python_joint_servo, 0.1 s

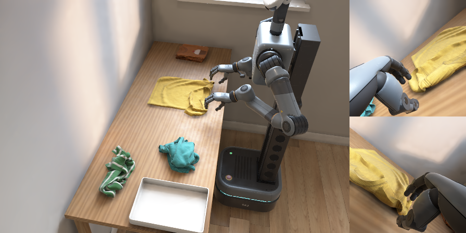R joints -33 49 -50 138 -62 -54 83, 324 -133 51, 43 1 -90, 90 0 43, 47, tips 17 15 123, 26 78 125, 6 78 125, -15 78 121. L joints -36 57 -46 144 -56 -55 84, 317 162 67, 39 1 -92, -92 1 -39, 47, tips 17 -15 123, 26 -78 125, 6 -78 124, -15 -78 121. Torso joints 699. Base. Camera 265 1555 1208, 14 -73 -66, -98 -20 1
right.servo_j([-0.580, 0.852, -0.877, 2.403, -1.084, -0.944, 1.457])
right.gripper.move(0.047)
right.move_thumb(0.017, 0.015, 0.123)
right.move_index(0.026, 0.078, 0.125)
right.move_middle(0.006, 0.078, 0.125)
right.move_ring(-0.015, 0.078, 0.121)
left.servo_j([-0.632, 1.003, -0.800, 2.512, -0.978, -0.962, 1.460])
left.gripper.move(0.047)
left.move_thumb(0.017, -0.015, 0.123)
left.move_index(0.026, -0.078, 0.125)
left.move_middle(0.006, -0.078, 0.124)
left.move_ring(-0.015, -0.078, 0.121)
torso.move(0.699)
base.move(0.000, 0.000, 0.000)

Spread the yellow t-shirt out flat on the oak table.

right.servo_j([-0.583, 0.854, -0.876, 2.403, -1.088, -0.941, 1.462])
right.move_index(0.026, 0.079, 0.125)
right.move_middle(0.006, 0.079, 0.125)
left.servo_j([-0.635, 1.000, -0.803, 2.510, -0.992, -0.963, 1.466])
left.move_middle(0.006, -0.079, 0.124)
left.move_ring(-0.015, -0.079, 0.121)
